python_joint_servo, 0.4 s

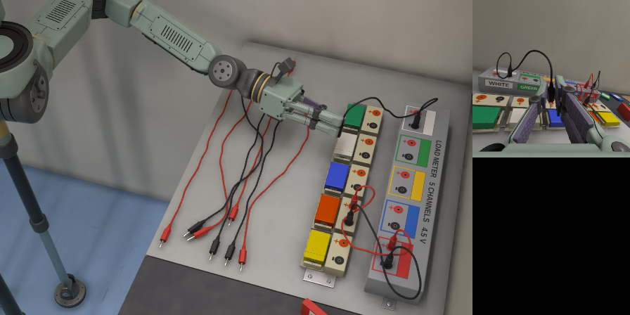R joints -79 85 104 117 54 -9 30, 829 19 116, 84 -53 -6, -50 -82 27, 13. Torso joints 619. Base. Camera 621 -873 1084, 1 64 -77, 100 -2 -1
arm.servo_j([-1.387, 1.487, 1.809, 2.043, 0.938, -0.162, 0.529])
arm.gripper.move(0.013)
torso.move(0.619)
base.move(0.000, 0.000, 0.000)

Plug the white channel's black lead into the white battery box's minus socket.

arm.servo_j([-1.154, 1.697, 2.030, 2.028, 0.700, -0.665, 0.815])
arm.gripper.move(0.010)
